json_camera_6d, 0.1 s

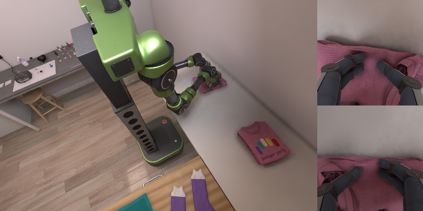R 450 -155 1200, 18 52 84, -90 44 -8, 33, tips 0 -26 146, 12 24 147, -12 24 146. L 395 -254 1272, 17 53 83, 90 -43 8, 21, tips 0 20 147, 12 -18 148, -12 -18 148. Base. Camera 1009, -15 -53 -83
{"right": {"position": [0.450, -0.155, 1.200], "rotation": [0.407, 0.734, -0.544, -0.896, 0.437, -0.081], "gripper": 0.033, "thumb": [0.000, -0.026, 0.146], "index": [0.012, 0.024, 0.147], "middle": [-0.012, 0.024, 0.146]}, "left": {"position": [0.395, -0.254, 1.272], "rotation": [-0.404, -0.733, 0.547, 0.898, -0.432, 0.084], "gripper": 0.021, "thumb": [0.000, 0.020, 0.147], "index": [0.012, -0.018, 0.148], "middle": [-0.012, -0.018, 0.148]}, "base": [0.000, 0.000, 0.000]}

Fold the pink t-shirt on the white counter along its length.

{"right": {"position": [0.450, -0.155, 1.201], "rotation": [0.407, 0.733, -0.544, -0.896, 0.437, -0.081], "gripper": 0.099, "thumb": [0.000, -0.064, 0.142], "index": [0.012, 0.062, 0.143], "middle": [-0.012, 0.064, 0.143]}, "left": {"position": [0.394, -0.253, 1.274], "rotation": [-0.404, -0.734, 0.547, 0.898, -0.431, 0.085], "gripper": 0.122, "thumb": [0.000, 0.074, 0.146], "index": [0.012, -0.074, 0.147], "middle": [-0.012, -0.071, 0.147]}, "base": [0.000, 0.000, 0.000]}
